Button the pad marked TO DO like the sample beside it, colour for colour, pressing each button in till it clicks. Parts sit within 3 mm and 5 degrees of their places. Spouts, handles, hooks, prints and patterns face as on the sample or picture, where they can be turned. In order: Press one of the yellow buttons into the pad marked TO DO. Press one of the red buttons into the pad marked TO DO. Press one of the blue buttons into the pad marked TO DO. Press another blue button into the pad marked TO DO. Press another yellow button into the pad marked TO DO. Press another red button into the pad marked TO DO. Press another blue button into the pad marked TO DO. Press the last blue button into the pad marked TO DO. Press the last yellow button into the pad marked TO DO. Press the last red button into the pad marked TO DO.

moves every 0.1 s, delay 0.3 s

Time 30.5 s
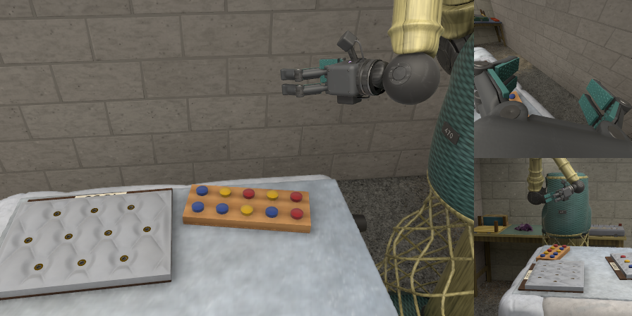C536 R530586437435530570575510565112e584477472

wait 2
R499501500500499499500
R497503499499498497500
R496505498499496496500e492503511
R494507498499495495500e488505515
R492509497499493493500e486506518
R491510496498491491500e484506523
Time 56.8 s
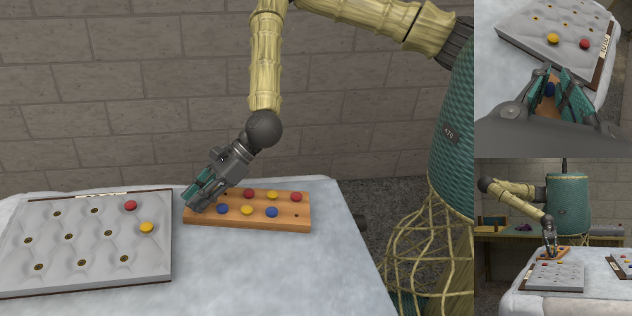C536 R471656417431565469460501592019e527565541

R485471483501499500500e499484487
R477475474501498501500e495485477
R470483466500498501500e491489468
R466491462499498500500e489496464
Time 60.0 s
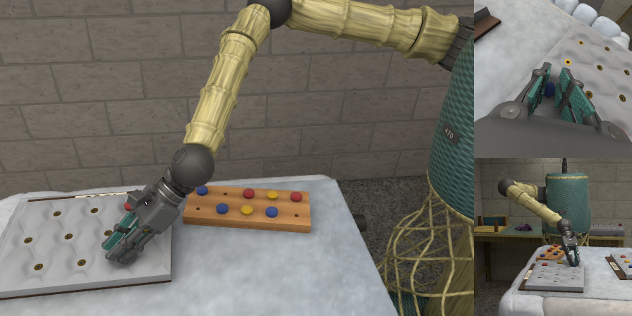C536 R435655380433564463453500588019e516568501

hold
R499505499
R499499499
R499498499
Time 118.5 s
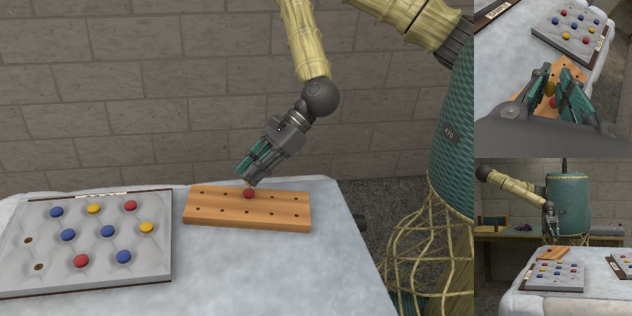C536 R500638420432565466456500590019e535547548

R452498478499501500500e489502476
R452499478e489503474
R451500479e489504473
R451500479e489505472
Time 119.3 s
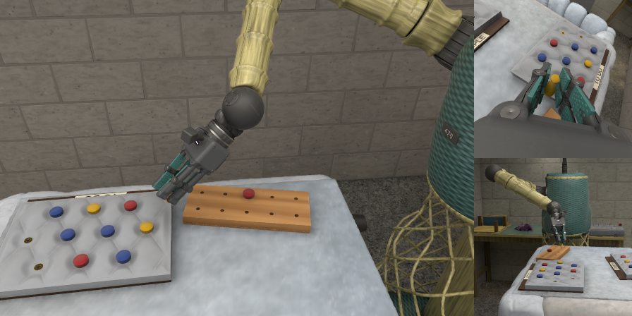C536 R457634401432565467457501590019e527546526

R452502479500501501500e489513465
R452504479e490514463
R451505479e491517463
R452507479e490522460
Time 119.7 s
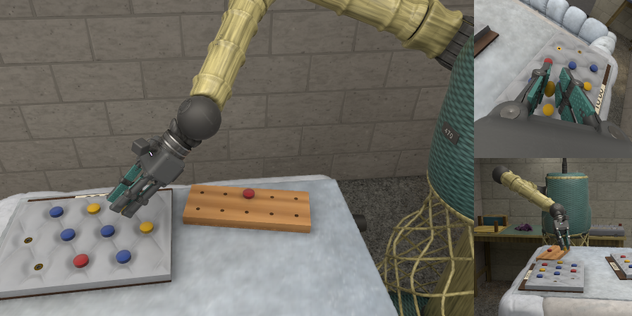C536 R435635392432565467457501590019e523549512

R452509479e492526461
R453512480e492532459
R455514481e493536458
R462516483500501501500e496537462
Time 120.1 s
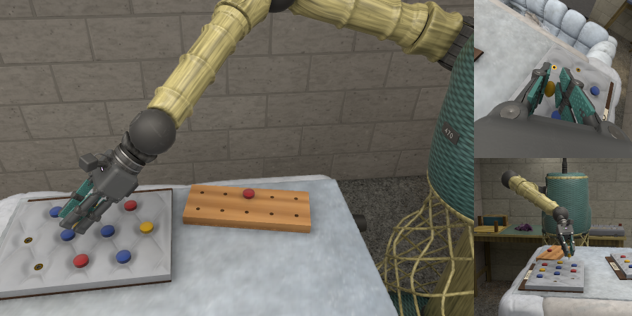C536 R417636383431565467457501590019e519556495

R470515487
R480512491
R488507495
R495504498
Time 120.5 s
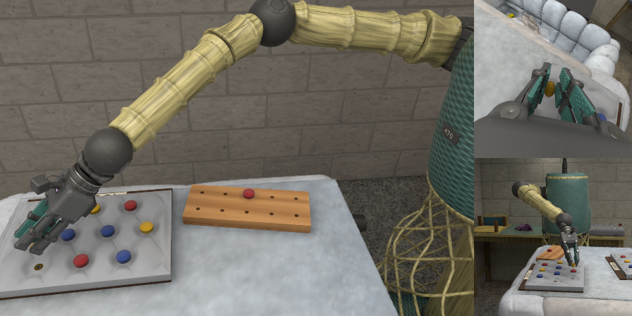C536 R396642374431565467458501591019e516571478

hold
hold
hold
hold
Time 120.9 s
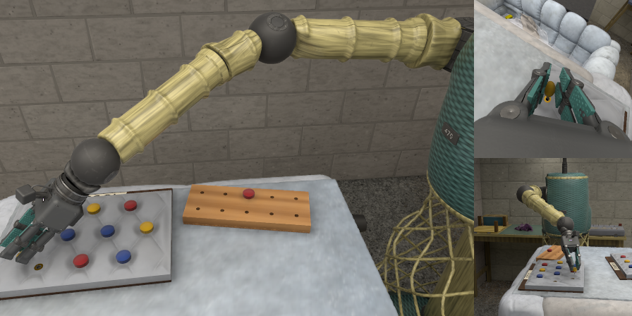C536 R391644372431564467458501591019e516578470

R502503502
R503506504501500499500
R503508505
R503511504
R502514502
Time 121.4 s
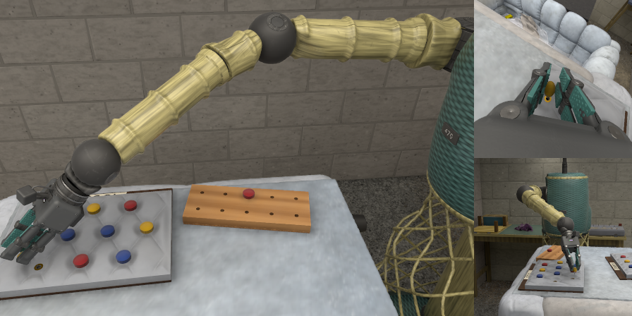C536 R391645372431564468458500591019e516578470

R501515501
R500513500e500509500
R500510500e499508499
R501507500e499506500
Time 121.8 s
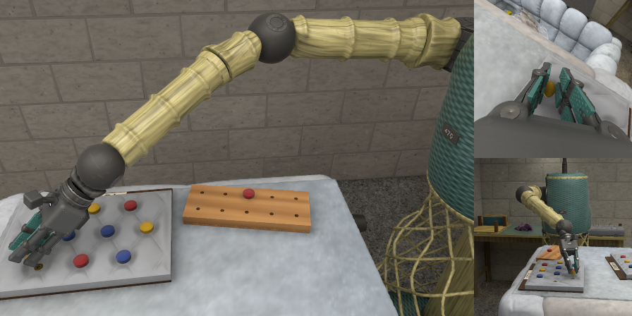C536 R392650374431565468458500591019e516579471

R501505500
hold
R499502499
R499502499
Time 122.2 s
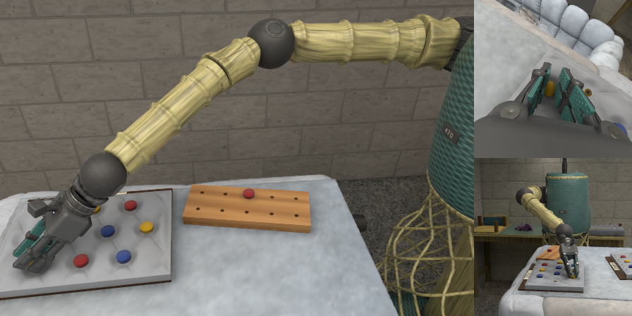C536 R392655374431565468458500591019e516582471

hold
R499503499
R499507499
R499512499
R499513499
R499512499
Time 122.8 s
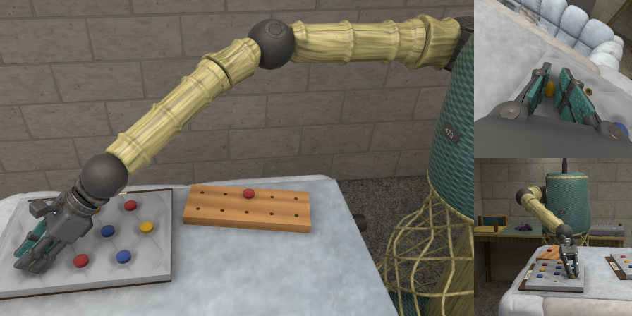C536 R392655374431565468458500591019e516583471

R499506499
R499500499
R499499499
hold
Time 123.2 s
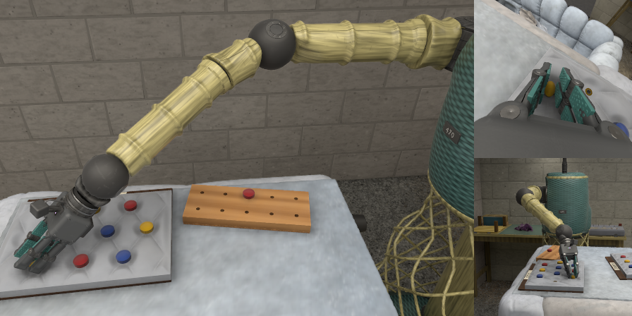C536 R393655374431565468458500591019e516583471

hold
R499500499
R499501499500500500515
hold
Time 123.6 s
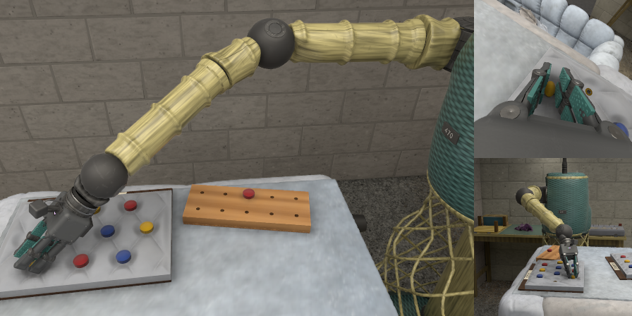C536 R392655374431565468458500591019e516582471

hold
hold
hold
R500497499
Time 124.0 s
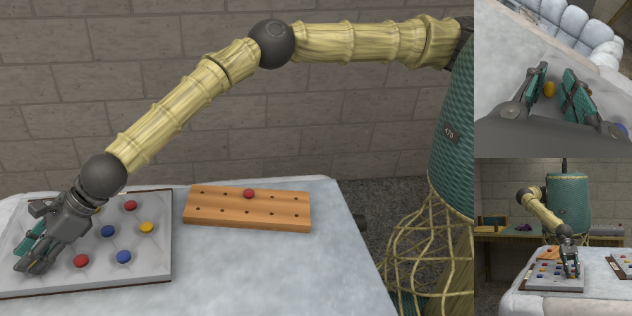C536 R392655374431565468458500591034e516582471

R501491500
R504480502e500486509
R510470505500500500506e501476517
R521466510e502464527
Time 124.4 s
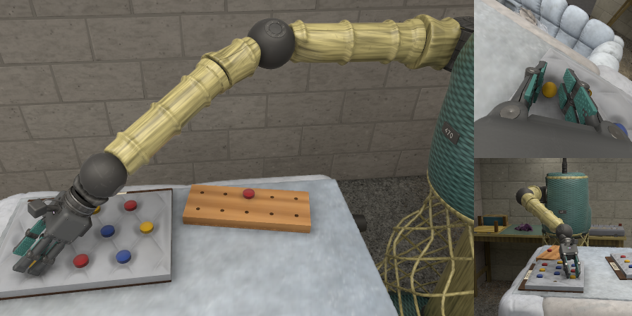C536 R392654374431565468458500591034e516582471

R531469515e504457535
R539476520500500500500e506458540
R544484522e508463542
R547491523e508470540
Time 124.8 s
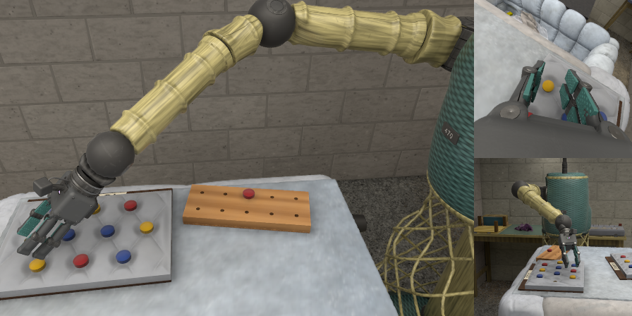C536 R397644376431565468458500591040e516571478

R547494523e509476540
R547497523500500500500e509481539
R547498523e509486538
R548500524e510488537
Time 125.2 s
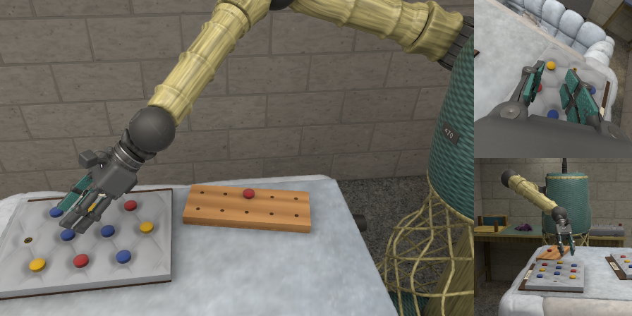C536 R416636386431565468458500591040e519555496

R548500524500501499500e511489535
R548500523e511491533
R547500522e511493532
R547501523e511495532
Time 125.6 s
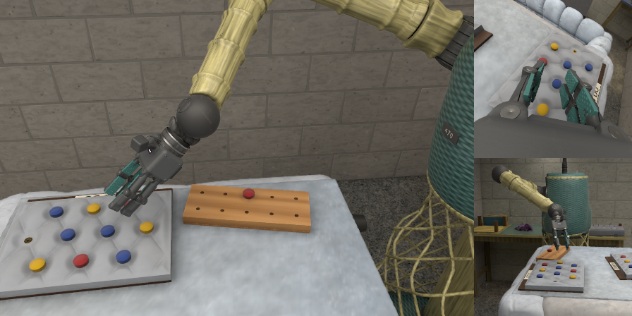C536 R439634398430564468458500591040e523548513

R547501524e512496531
R547502523e512497529
R547504523500501500500e511499527
R547507523e510502526
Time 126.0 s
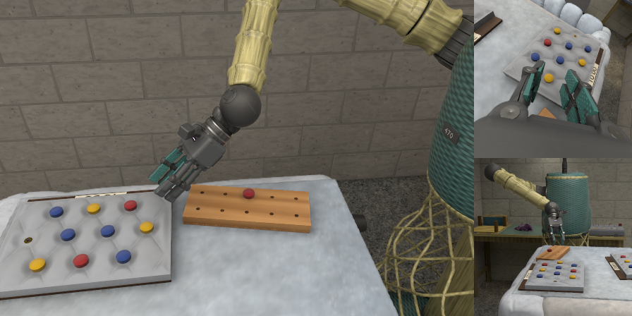C536 R460634408430564468459500591040e528545528

R547509522e510504525
R546512522e509507523
R543514521e507510521
R537516518e504511516
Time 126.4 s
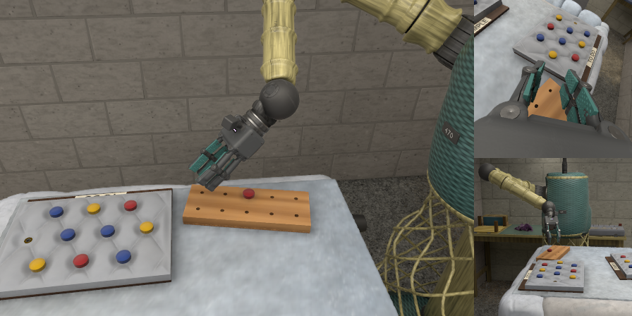C536 R481636418429564469460500591040e533545541

R529516514e502511511
R520512510e501509507
R512507505
R505503502
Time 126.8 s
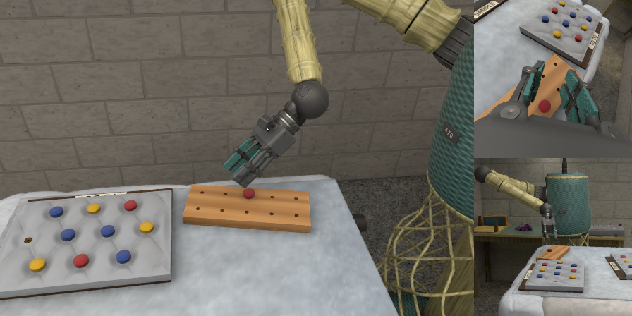C536 R498642427430564469460500592040e536549550

hold
hold
R500508500
R500515500
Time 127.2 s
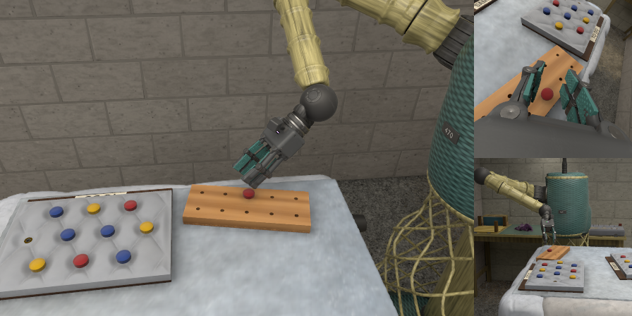C536 R503645429430564469460500592040e536551552

R499519500500500501500
R499519500e494516498
R500516500e495514498
R501511500e496510499
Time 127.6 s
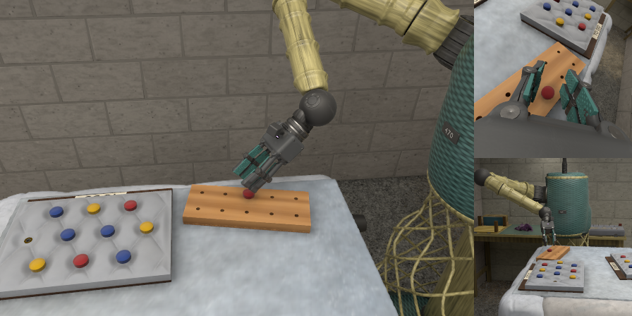C536 R503648429430564469460500592040e535553552

R501506500e498506499
R500504500e499503499
Re500501499
hold
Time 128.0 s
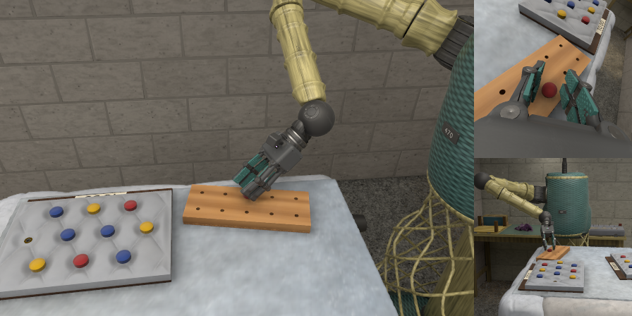C536 R502655429429563469460500592040e533559551

R501500499500500500460
hold
R500500500
hold
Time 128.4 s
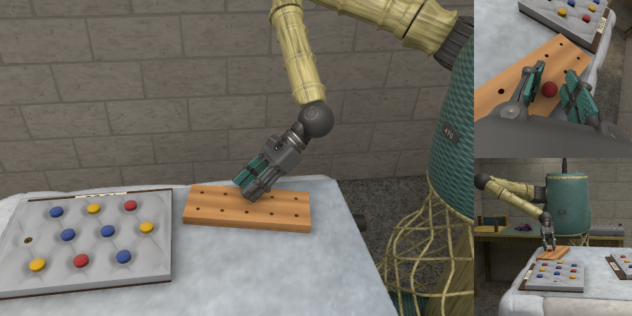C536 R502656429429563469460500592040e533560551

hold
hold
hold
hold
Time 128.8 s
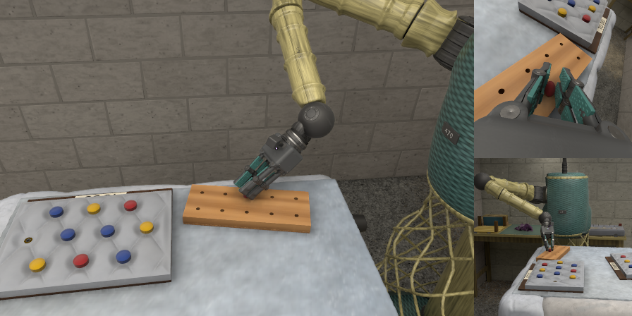C536 R502656429429563469460500592019e533560551

R500499499
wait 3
R500494499
R499488499
R495478498e506483502
R489470496e508478501
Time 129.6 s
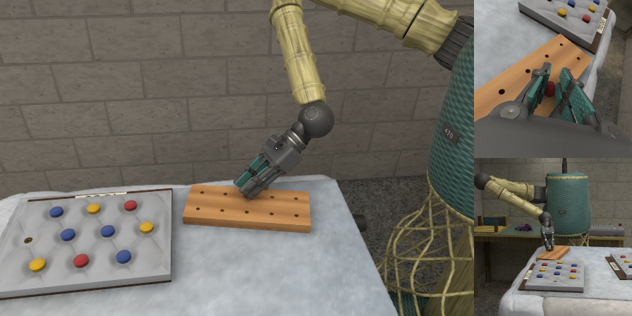C536 R502656429429563469460500592019e533560551

R475467492e508474496
R462470488e504478491
R454478484500501500500e498485486
R450486484500501500500e494491482
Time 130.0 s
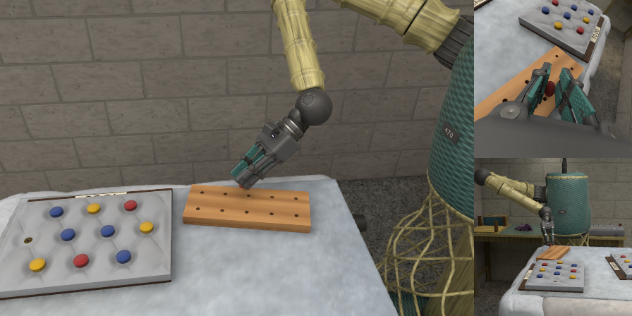C536 R498645428429563469460500592019e535553551

R448491484e492496479
R448494484500501500500e490499478
R448497484e488502475
R447499483e488503474
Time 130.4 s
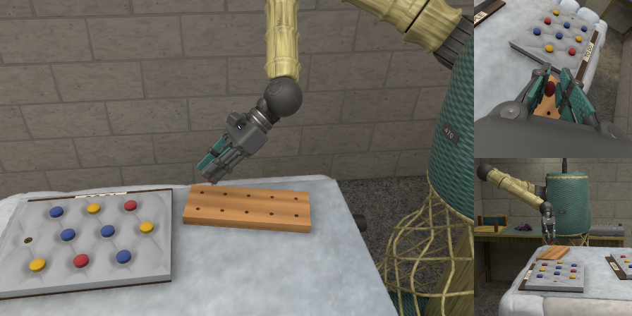C536 R477636421429564470461500592019e535545545

R447500484500501501500e488505473
R448501484e487507471
R448501484e487508470
R448501484500501500500e487510468
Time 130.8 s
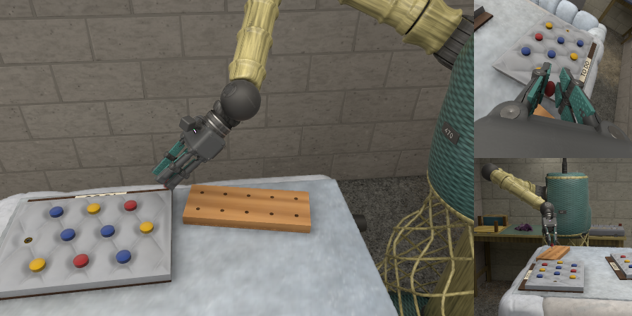C536 R454635414429564471462500592019e530545534

R448502484e488511467
R447502483e488512464
R447503484500501501500e488515462
R448505484e489519462
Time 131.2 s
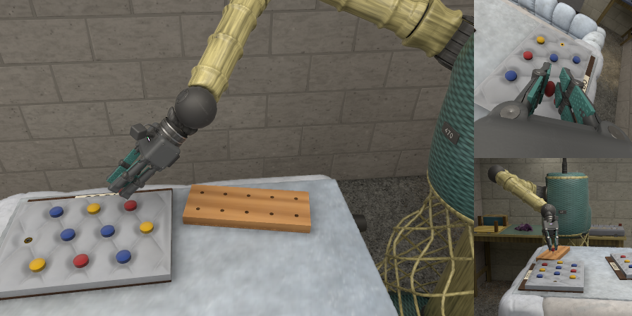C536 R431635407429564472463500593019e525548521

R448507484500501501500e489524460
R448509484e489531459
R449512485e489538457
R451515485500501501500e491546456
